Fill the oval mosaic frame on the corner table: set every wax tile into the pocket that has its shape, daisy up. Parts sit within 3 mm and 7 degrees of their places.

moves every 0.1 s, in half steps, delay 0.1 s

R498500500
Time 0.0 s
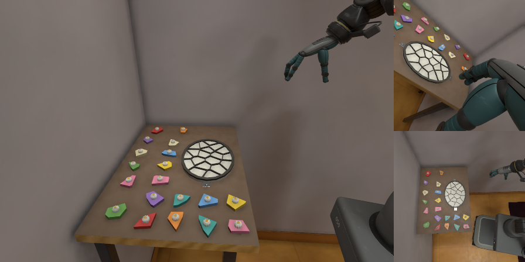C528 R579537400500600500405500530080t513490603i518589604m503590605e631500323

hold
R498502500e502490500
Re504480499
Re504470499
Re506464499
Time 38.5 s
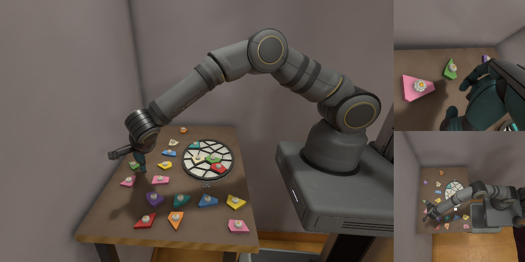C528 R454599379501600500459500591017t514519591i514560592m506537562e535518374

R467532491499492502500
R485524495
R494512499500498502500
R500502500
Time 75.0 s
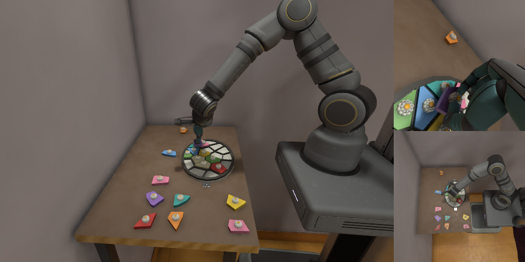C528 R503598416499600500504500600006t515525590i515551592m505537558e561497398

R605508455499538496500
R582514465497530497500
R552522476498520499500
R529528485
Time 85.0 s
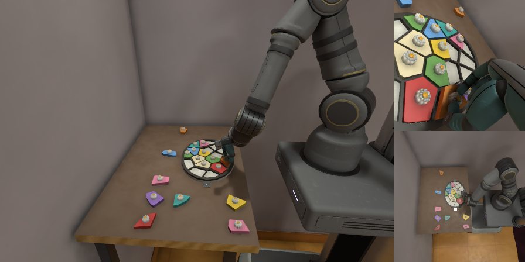C528 R524603395500600500483500599006t514525591i515550592m505537558e568490388

R500512502
R498514500
R498514500
hold
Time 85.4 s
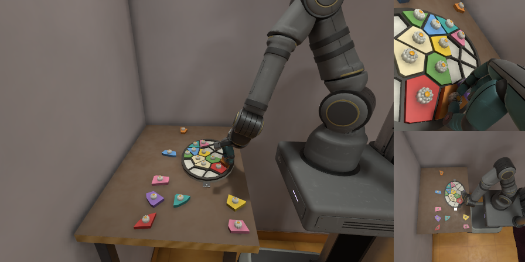C528 R524605395500600499485501599006t514525591i515550592m505537558e566491389

hold
hold
hold
R500502500t500501500i500499500
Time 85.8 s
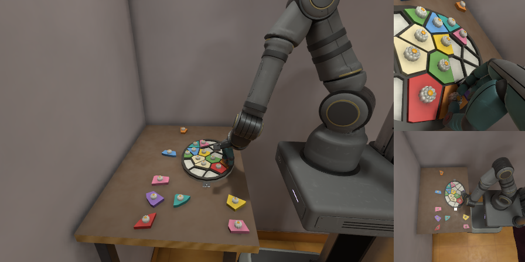C528 R524606395500600499485501599006t514525591i515550592m505537558e565492390

Rt500499500i500501500
R500500502t500498500
R499492502t500497500i500502500
R500482498t500497500i500503500
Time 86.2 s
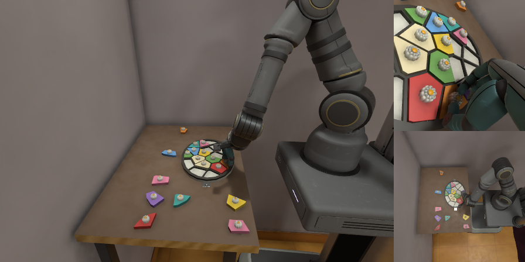C528 R524606395500600499485501599008t514523591i515551592m505537558e565492390

R497466486500496500500t499495500i499507499m500500501
R497454470500488500500i499508499m500500503
R494460440500478500500t500498500
R492474412500470500500i500502500m500500503e514490470
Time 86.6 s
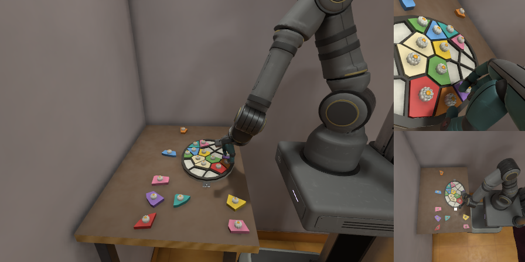C528 R524600391500600499481501598016t514518591i514559592m505537559e570488386

R492490385500462500500
R494496368500458500500
R498500359500454500500m500500501
R498500357500452500500
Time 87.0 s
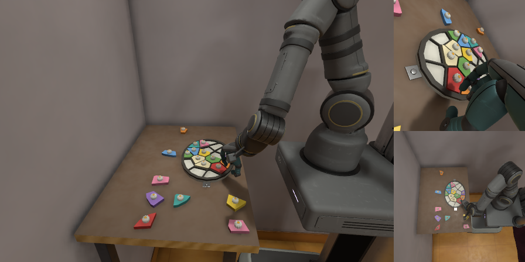C528 R523598370500600500458500591017t514519591i514560592m505537562e570487381

R497504361500454500500
R496506369500456500500
R499516389500464500500
R499524414500472500500
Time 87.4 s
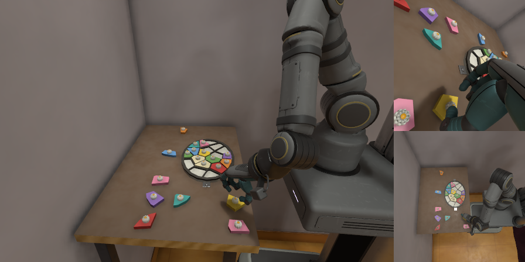C528 R523599343500600501432499574017t514519591i514560592m505537562e557493375

R498532445498482499500
R499532469498488500500
R499522488
hold
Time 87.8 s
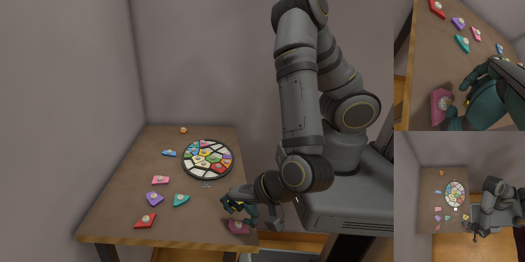C528 R523604335500600500426500568017t514519591i514559592m505537562e551498371

hold
hold
R500514500500500498500t500503500i500497500
R501526498t500505500i500495500
R501524498i500495500
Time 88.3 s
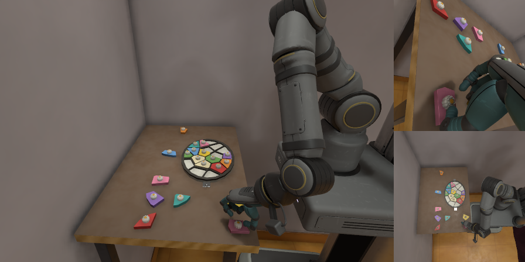C528 R523605335500600500426500567016t514519591i514559592m505537562e550499370

Ri500495500
Rt500502500i500495500
Ri501495500
Rt501503500i501495500
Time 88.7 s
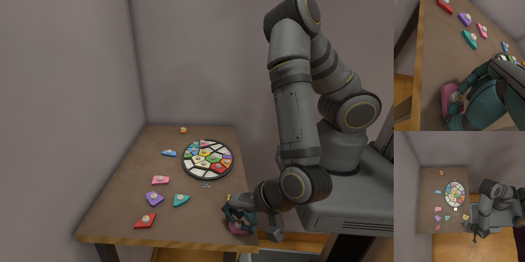C528 R523609335500600500426500567008t514524591i515552592m505537562e547501369

R499498502t500499499i500499499
R499490502t500501499i500499499m500500498
R499480504m500500497e511490512
R500466516500504500500t500503499i500497499
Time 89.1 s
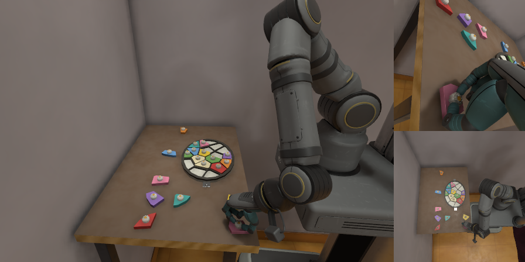C528 R523608335500600500426500567007t514524590i515551592m505537561e548500370

R498456535500508500500m500500497
R493452565500514500500
R490460591500518500500
R488474618500524500500
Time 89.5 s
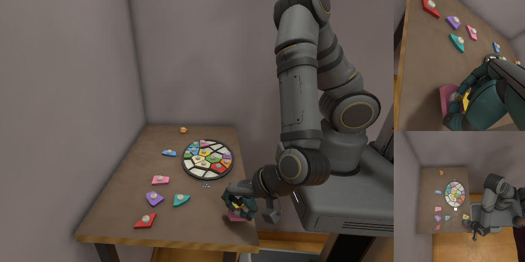C528 R522601340500600500429500570006t514525590i515550592m505537558e554495374

R488488634500528500500
R486496643500530500500
R486498645500532500500
R489498646502532500500
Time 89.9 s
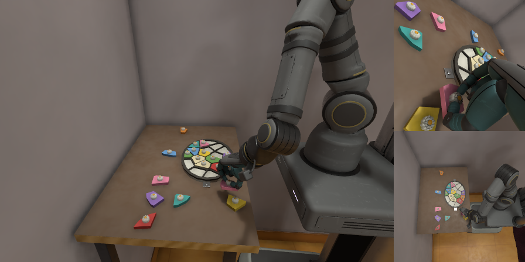C528 R520598362500600499441501581006t514525590i515550592m505537558e568488379

R491500646502530500500
R494500643502530500500e515500531
R496502634500528500500
R498506613500524500500
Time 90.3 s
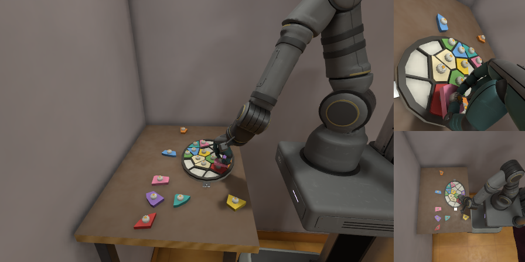C528 R518598388501600500458501591006t514525590i515550592m505537558e573487383

R498512589500518502500
R498522560502512501500
R498528535
R499522515502504500500
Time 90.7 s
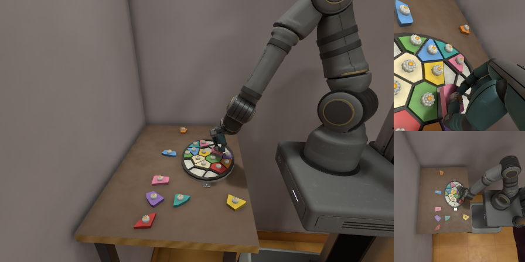C528 R518601407500600499470500595006t514525590i515550592m505537558e571490391

R499510504
hold
hold
R499502502500506500500
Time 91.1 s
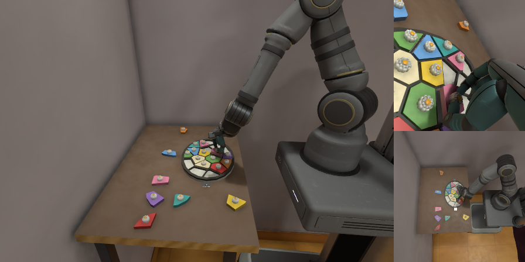C528 R518603408500600500471500596006t514525590i515550592m505537558e570491393

R499506502500512500500
R498510500
R498514500500506500500
R498514500
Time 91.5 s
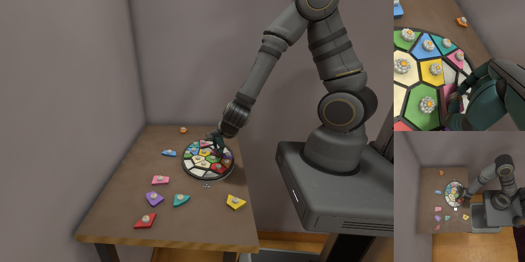C528 R517604408500600500476500597006t514525590i515550592m505537558e568492394

R500514500
R500508500
hold
hold
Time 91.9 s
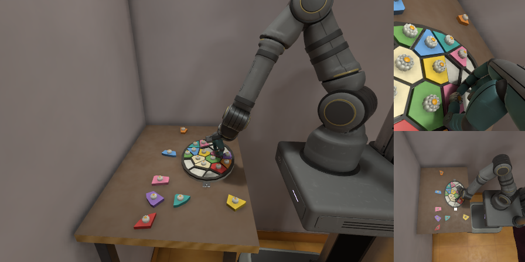C528 R517606408500600500477500597006t514525590i515550592m505537558e566493395

hold
Rt500501500i500498500
R498502500t501500500i500499500
Rt500499500i500501500
R500500502t500498500i500502500
R500492502t500497500i500503499
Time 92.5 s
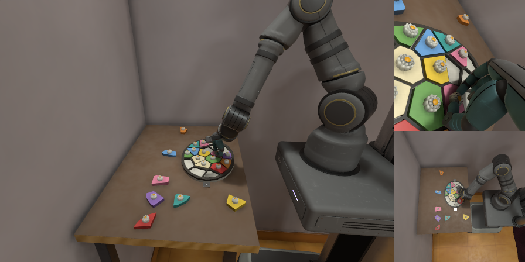C528 R517607408500600500477500597007t515524591i515551592m505537558e566493396

R498482500500498500500t499496500i499503499
R488466491500492500500t499495500i499507499m500500502
R477454481500482500500t499497500i499506500m500500503
R458458460500466500500t500499500m500500504
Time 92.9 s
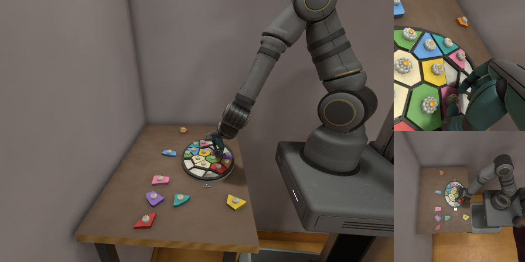C528 R517604408500600500475500597013t514520591i514555591m505537558e568492394

R439474442500452500500
R418488422500438500500e482510504
R407496411500428500500e469518515
R402498404498424500500
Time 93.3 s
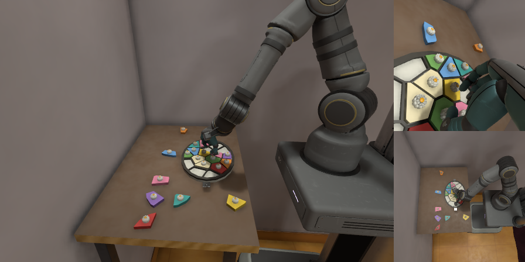C528 R507598398500600501451500587016t514519591i514559591m505537562e569490390

R401500402498422500500
R399500400498422500500
R399500402500420500500
R404504405500424500500
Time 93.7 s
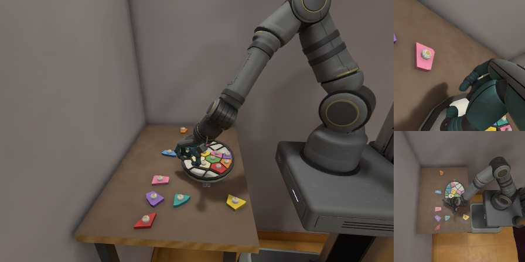C528 R487598378501600500413500549016t514519591i514559591m505537562e559496394

R409508410499428502500
R423516425499440502500
R439524442499452502500e452552513
R460530462498468500500
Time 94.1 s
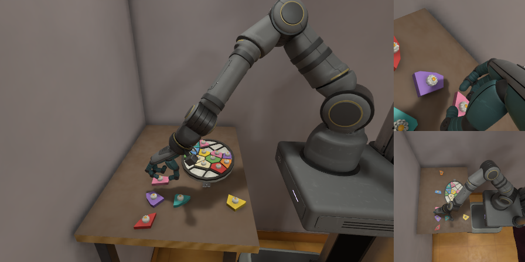C528 R472600363500600501400500509016t514519591i514559591m505537562e549505395

R476532477498480500500
R488522491
hold
hold
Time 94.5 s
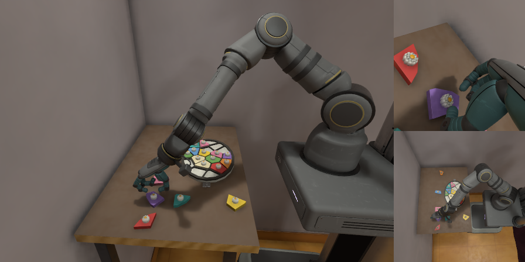C528 R468605358500600500400500497016t514519591i514559591m505537562e546509396

hold
R502514501t500503500i500497500
R502526500t501505500i501495500
R502524500
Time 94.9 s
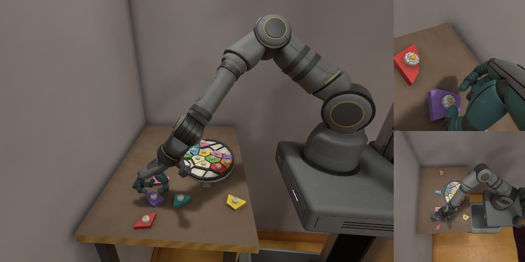C528 R468605358500600500400500497016t514519591i514559591m505537562e545510396

R500512500i501495500
Rt500502500i500495500
Rt500502500i500495500
Rt500502500i500495500
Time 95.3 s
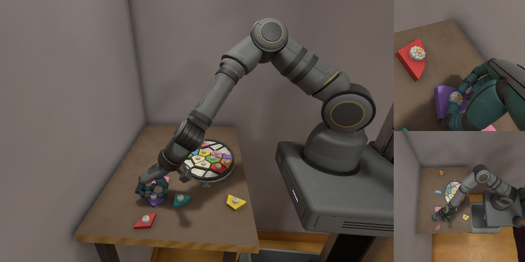C528 R468609358500600500400500497008t515524591i515553592m505537562e544512396

Rt500499499i500499499
R500490502t500500499i500499499m500500498
R502480501t500503499i500497499m500500497
R511466510500496502500
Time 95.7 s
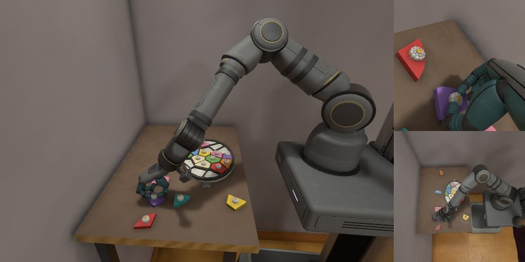C528 R468608358500600500400500497007t514524590i515551591m506537561e545511396

R523456519500494500500m500500497
R542452538500490500500
R559458552500484500500
R577474568500480500500e579448521
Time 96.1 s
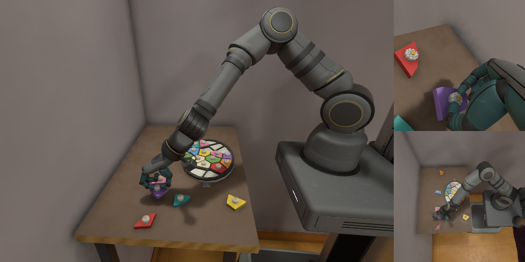C528 R473600362499600500400499493006t514524591i515550592m506537558e553502397

R590490578500476500500
R592500579500476498500
R589504576500478498500
R577510564500482498500
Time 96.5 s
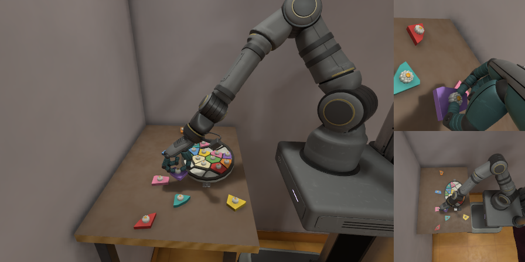C528 R488598376499600500402499479006t514524591i515550592m506537557e568495401

R561516552500484498500
R540526532
R523530519500494500500
R510522508
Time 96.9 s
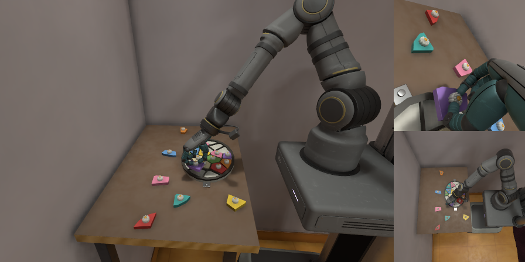C528 R498600384500600500404500471006t514524591i515550592m506537557e573496406

R503510503500498500500
hold
R498500500
hold
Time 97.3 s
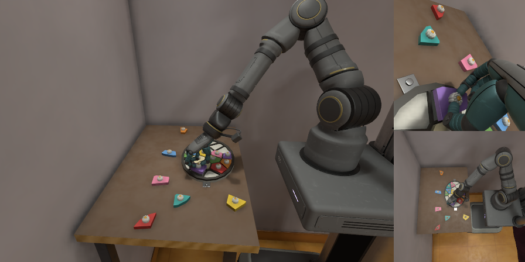C528 R499603385500600500405500469006t514524591i515550592m506537557e574499411

hold
R498502500500508500500
R499504502500516500500
R499510502
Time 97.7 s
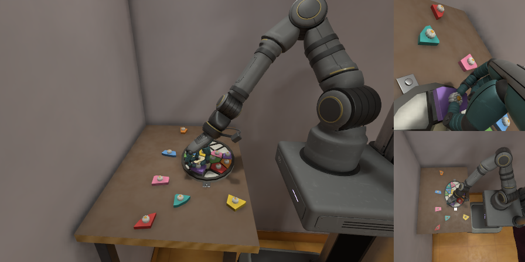C528 R499603385500600500405500470006t514524591i515550592m506537557e574499412

R499512502e503528530
R498514500500502500500
R498512500
R500508500
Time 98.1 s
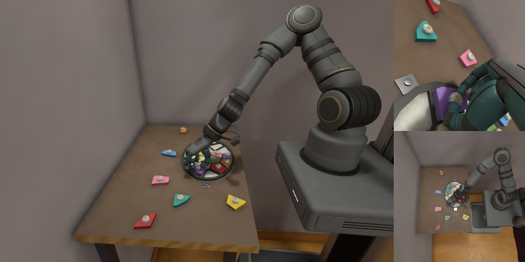C528 R499605385500600500403500476006t514524591i515550592m506537557e575504417

hold
hold
hold
R499494502
R499488502
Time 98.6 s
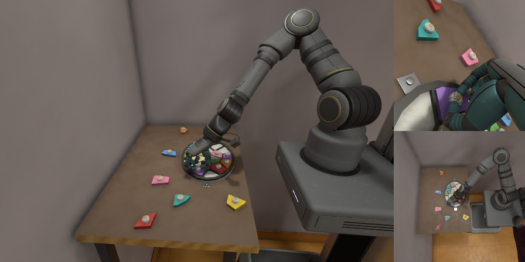C528 R499606385499600500403500476006t515525591i515550592m506537557e575505418

R498486500
R500486498
R500490498
R500494500
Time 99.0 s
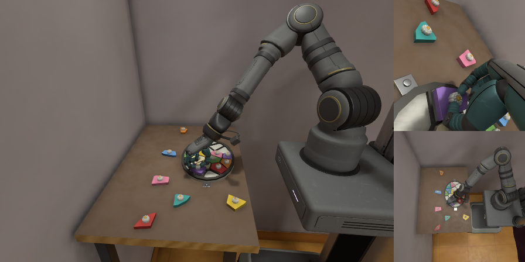C528 R499604385500600500403500476006t514525591i515550592m506537557e575502416

hold
hold
hold
R500502500
R500508500
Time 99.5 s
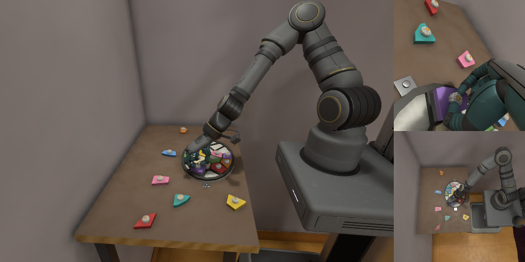C528 R499604385500600500403500476006t514525591i515550592m506537557e575502415

R500512500
R500514500
R500512500
R500508500
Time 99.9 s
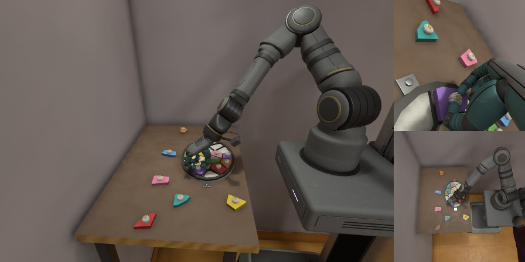C528 R499606385500600500403500476006t514525591i515550592m506537557e575504417

hold
hold
hold
R498500500t500501500i500499499
R498502500t501500500i500499500
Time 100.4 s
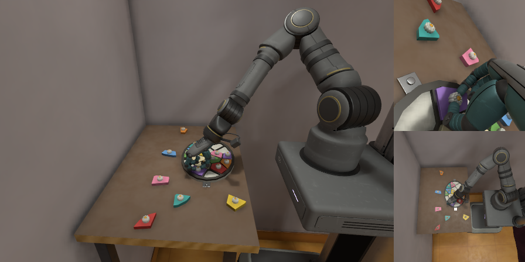C528 R499606385500600500403500476006t514524591i515550592m506537557e575505418

Rt500499500i500501500
R500498500t500498500i500502500
R500492500t500497500i500503500
R498482499t499497500i499503500
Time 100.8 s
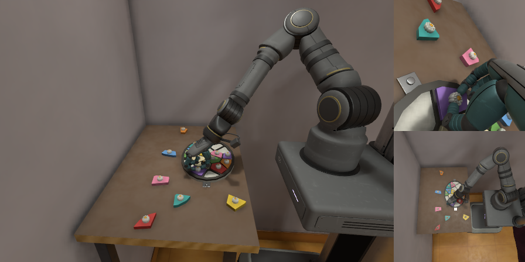C528 R499606385500600500403500476009t515523591i515552592m506537557e575505418

R493466489500508500500t499494500i499508500m500500502
R488454474500518500500t499497499i499507499m500500503e501464459
R478460448500534500500m500500504e482486475
R466476426500548500500t500501500e452510488
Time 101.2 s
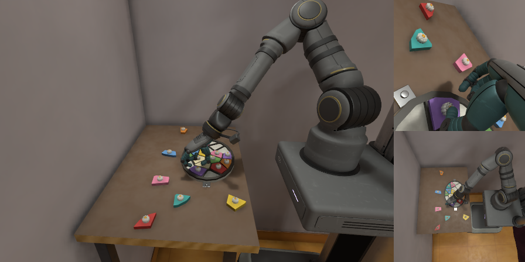C528 R497600382500600500401500483017t514518590i514559592m506537560e575500413

R458492407500560500500e416530484
R455502402500564500500m500500501e392538468
R460514409500558500500
R469524427500546500500
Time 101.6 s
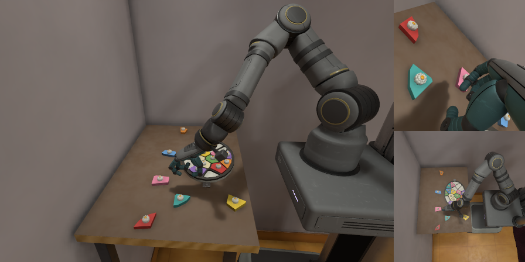C528 R490599366500600500402500519017t514519591i514560591m506537562e563504410

R480530451500532500500i500499500
R489530472500518500500
R495522489
hold
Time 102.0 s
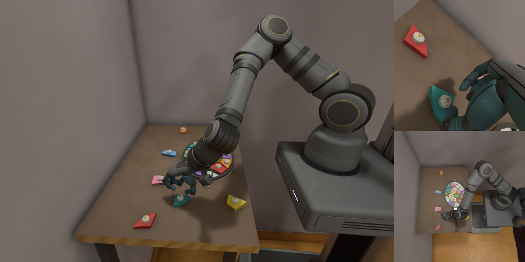C528 R487604357500600500407500537016t514519591i514560591m506537562e549510402

hold
hold
R500514500500500502500t500503500i500497500
R500524498t501505500i501495500
R501524498
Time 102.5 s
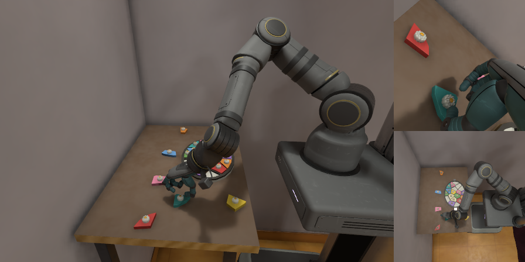C528 R487606357500600500407500538015t514520591i514559591m506537562e547512402

Ri501495500
Rt500502500i500495501
hold
Rt500502500i500495500
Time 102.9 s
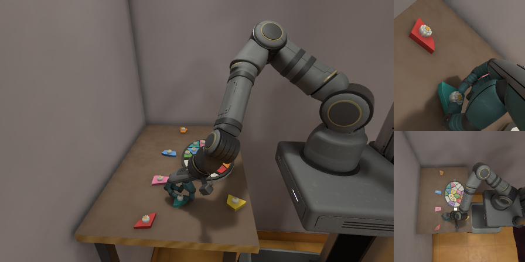C528 R487609357499600500407499538007t514524591i515552592m506537562e546513401

R498498500t500499499i500498499
R498490500t500501499m500500498
R500480502500502500500t501502498i501497498m500500497
R511466512500506500500t501503499e522480507
